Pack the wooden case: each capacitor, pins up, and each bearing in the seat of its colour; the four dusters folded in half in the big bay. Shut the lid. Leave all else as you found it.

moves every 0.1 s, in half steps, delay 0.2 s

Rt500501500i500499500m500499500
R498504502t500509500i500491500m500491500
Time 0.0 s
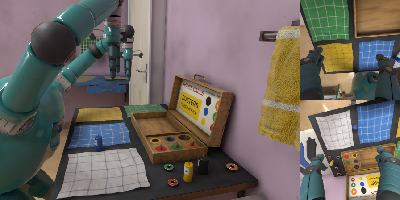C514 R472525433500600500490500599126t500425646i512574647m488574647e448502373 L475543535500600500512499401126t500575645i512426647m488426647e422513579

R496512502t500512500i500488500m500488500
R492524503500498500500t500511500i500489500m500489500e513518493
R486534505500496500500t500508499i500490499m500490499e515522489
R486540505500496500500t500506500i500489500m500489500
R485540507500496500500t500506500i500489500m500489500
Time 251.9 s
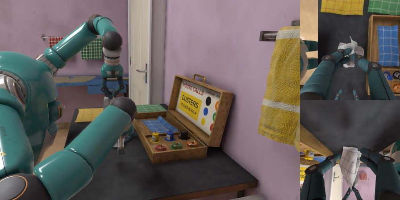C514 R475585420483571569403500476050t500466646i512533647m488533646e453560314 L464552470492594533597500523000t500509646i512496648m488493646e440479516

hold
hold
hold
hold
hold
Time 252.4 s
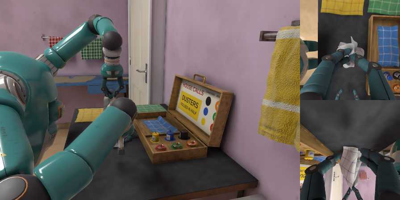C514 R475585420483571569403500476050t500466646i512533647m488533646e453561314 L464552469492594533597500523000t500509646i512496648m488493646e440479516

hold
R504494503500504500500 L504492503502504500500
R506488509502506500500 L507482504506506499500
R511482517502510500500 L513472505510510500500
R514476521502512500500 L517462507514516501500
R518472522504514499500 L518458510515518499500
R518472522504514499500 L516460509515518499500
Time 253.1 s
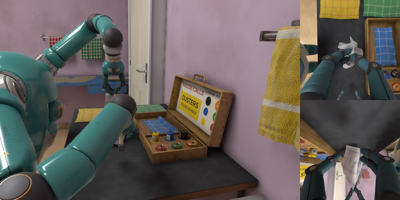C514 R478581423488570571401500483050t500466646i512533647m488533646e456560316 L466547471495591541599499515000t500509646i512496648m488493646e439477514

R516474524504514501500 L516460509516518501500
R516474524504514501500 L518458510516518501500
R518474524504514501500 L518458512516518499500e489484482
R518472524504514501500 L516460511516518499500e487482483
R518472524504514501500 L518460510515516499500
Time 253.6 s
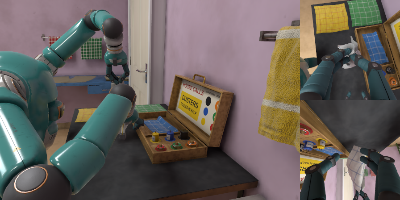C514 R483574429497567574400500497050t500466646i512533647m488533646e461559319 L471535474502584553600498498000t500509646i512496648m488493646e438474509

R518474522502514498500 L518460510515516499500
R516476524502514498500 L520462512516518499500
R513476525504514501500 L522466513516518501500
R511476527504516501500 L526472513513516498500
R509476528504516499500 L529476516511516496500
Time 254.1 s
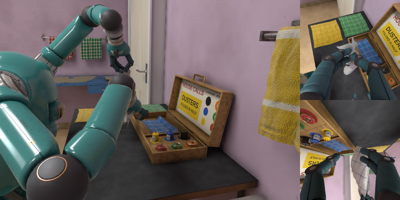C514 R487567436508565576400500510050t500466646i512533647m488533646e467557325 L476524477512576564598500482000t500509646i512496648m488493646e436471506

R506478532505516497500 L533484521511516496500
R501480533505516497500 L536490524509514496500
R501482535506516499500 L540492524509514496500
R501482535506516499500 L540494524509514496500
R501482535505516497500 L540494524509514496500
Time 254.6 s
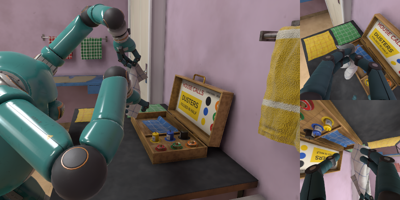C514 R489561444520561576403501525050t500466646i512533647m488533646e473557332 L486520483524569568595499468000t500509646i512496648m488493646e436471508

R499482535505516497500 L540494524509514496500
R499480535504516499500 L540496524509514496500
R501480535504516499500 L540496524507514495500
R501482535505516497500 L540494524507514495500e496500511
R499482535505516497500 L540494524509514496500
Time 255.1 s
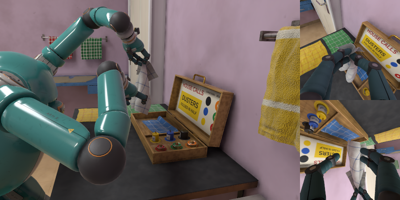C514 R490556454533557575408501540050t500466646i512533647m488533646e480557345 L497518490535562570590498456000t500509646i512496648m488493646e436473511

R499482535505516497500 L538492522509514496500
R501482537505518497500 L540494524509514496500
R501482537504518499500 L540496524509514496500
R501482535504516499500 L538496524507514495500
R500484531505514497500 L534496521507514495500
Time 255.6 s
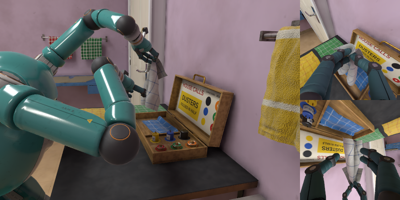C514 R490551464546553571416501554050t500466646i512533647m488533646e486556361 L508516497546555570584500445000t500509646i512496648m488493646e436474514

R501486525504512499500 L529496518507512495500
R500490518502508498500 L520496512505508497500
R500494512502506498500 L515498507502504498500
R499498506 L507500504
L502500500
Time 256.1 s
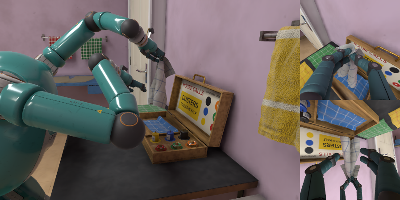C514 R491547470554550568422500562050t500466646i512533647m488533646e488554372 L516515501553550568579500438000t500508646i512496648m488493646e436476517

hold
hold
hold
hold
hold
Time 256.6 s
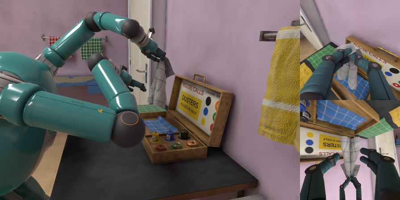C514 R491547470554550568422500562050t500466646i512533647m488533646e488554372 L516515501554550568579500438000t500508646i512496648m488493646e436476518

hold
hold
hold
hold
hold
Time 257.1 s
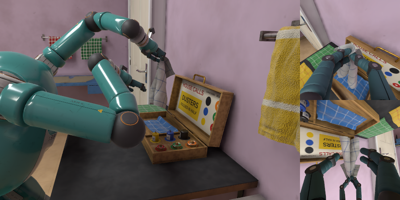C514 R491547470554550568422500562050t500466646i512533647m488533646e488554372 L516515501554550568579500438000t500508646i512496648m488493646e436476517

hold
hold
hold
R501502506500504500500t500502500i500498500m500499500
R500506512500510498500
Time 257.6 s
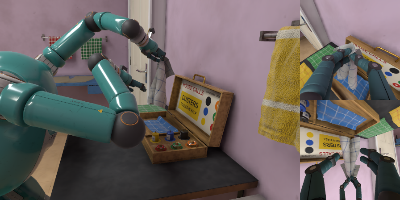C514 R491547470554550568422500562050t500466646i512533647m488533646e488554372 L516515501554550568579500438000t500508646i512496648m488493646e436476517

R500510520500518498500t500506499i500495499m500496500
R499514526500524498500t500501500i500499500m500499500
R498512530503526496500t500504499i500496499m500497499
R498514530503528496500t500499500i500500501m500500501
R498514530500528498500t500503500i500497500m500498500
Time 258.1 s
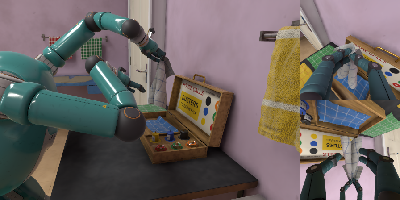C514 R491550476566548558434500575043t500470645i512529646m488530646e488554385 L516515501554550568579500438000t500508646i512496648m488493646e436476517

R498514530500526498500t500499500i500501500m500499500
R498514528503526496500m500499500
R498514528503526496500i500501500
R498514530500526498500e484486560
R498514532500526498500e493438554
